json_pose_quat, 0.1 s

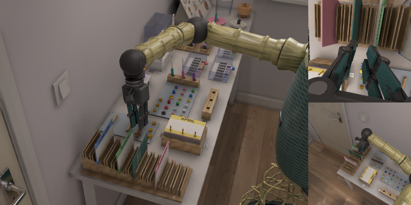R 696 122 197, -14 18 -97, 95 -27 -18, 22. Base. Camera 425 1062 1091, 17 -75 -64, -97 -23 1
{"arm": {"position": [0.696, 0.122, 0.197], "rotation": [0.115, -0.795, -0.595, 0.000], "gripper": 0.022}, "base": [0.000, 0.000, 0.000]}

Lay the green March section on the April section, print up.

{"arm": {"position": [0.712, 0.140, 0.199], "rotation": [0.057, -0.769, -0.636, -0.002]}}
